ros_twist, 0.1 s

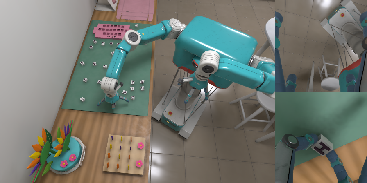R 624 -325 48, 1 0 -100, 71 70 0, 21, tips 0 -16 123, 90 0 113, 0 19 123, -90 0 113. L 418 34 271, 0 0 -100, 0 -100 0, 126, tips 0 73 123, 73 0 123, 0 -73 123, -73 0 123. Base. Camera 929 49 983, -42 -28 -86, -58 82 2

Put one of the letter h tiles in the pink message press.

right_twist: {linear: {x: -0.160, y: -0.131, z: 0.020}, angular: {x: 0.00, y: 0.00, z: -0.10}}
right_gripper: {position: 0.007}
right_thumb: {thumb_x: 0.000, thumb_y: 0.000, thumb_z: 0.000}
right_index: {index_x: 0.000, index_y: 0.000, index_z: 0.000}
right_middle: {middle_x: 0.000, middle_y: 0.000, middle_z: 0.000}
right_ring: {ring_x: 0.000, ring_y: 0.000, ring_z: 0.000}
left_twist: {linear: {x: 0.000, y: 0.000, z: 0.000}, angular: {x: 0.00, y: 0.00, z: 0.00}}
left_gripper: {position: 0.126}
left_thumb: {thumb_x: 0.000, thumb_y: 0.000, thumb_z: 0.000}
left_index: {index_x: 0.000, index_y: 0.000, index_z: 0.000}
left_middle: {middle_x: 0.000, middle_y: 0.000, middle_z: 0.000}
left_ring: {ring_x: 0.000, ring_y: 0.000, ring_z: 0.000}
cmd_vel: {linear: {x: 0.000, y: 0.000}, angular: {z: 0.00}}
